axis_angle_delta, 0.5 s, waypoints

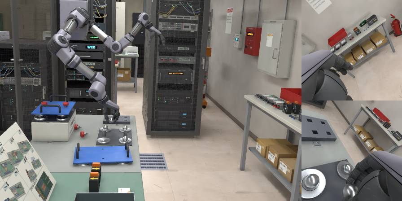R 240 -506 95, 0 0 -100, 87 50 0, 24, tips 15 28 124, 22 66 125, 5 67 125, -12 43 55, -28 40 51. L 604 169 506, 0 0 -100, -100 0 0, 96, tips 15 12 123, 26 -105 124, 5 -106 125, -16 -106 122, -40 -102 103. Base. Camera 185 -2383 668, 15 96 -23, 99 -14 4

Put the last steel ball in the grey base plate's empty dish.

right position: -3.6 -10.5 -1.7; rotation: -0.05 0.04 -1.00 5.6; gripper: 0.9; thumb: 0.5 3.4 -1.5; index: -0.2 -1.9 -0.7; middle: 0.0 -1.9 -0.8; ring: 0.0 -0.2 0.1; little: 0.0 0.0 0.0
left position: 0.0 0.0 0.0
base: 0.0 0.0 0.0
